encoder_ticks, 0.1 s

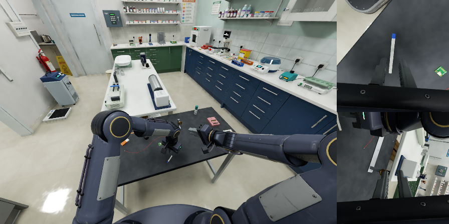R joints 11 7 -4 129 92 31 -62, 468 -182 1043, 71 54 -46, 23 44 87, 16. L joints -29 56 8 88 -30 51 16, 445 -64 872, 0 0 -100, 64 77 0, 22. Torso joints 516. Base. Camera 57 -9 1540, 77 -7 -64, -9 -100 0
2177,2132,2006,3520,3089,2406,1342,16,1721,2689,2138,3052,1702,2634,2233,22,516,0,0,2048

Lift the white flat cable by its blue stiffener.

2177,2132,2006,3520,3089,2406,1342,16,1721,2715,2129,3054,1693,2604,2241,22,516,0,0,2048
